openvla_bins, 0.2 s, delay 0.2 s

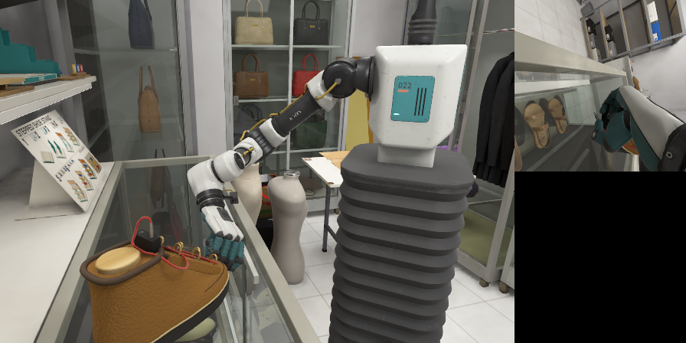R -85 218 760, -25 96 -14, 78 12 -62, 5, tips 18 32 106, 18 62 108, 6 44 74, -10 40 66, -21 40 59. Base. Camera 446, 0 -95 -31

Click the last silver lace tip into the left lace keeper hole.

129 130 129 128 128 128 14 128 128 128 128 128 128 128 128 128 128 128 128 128 128 128 128 128 128
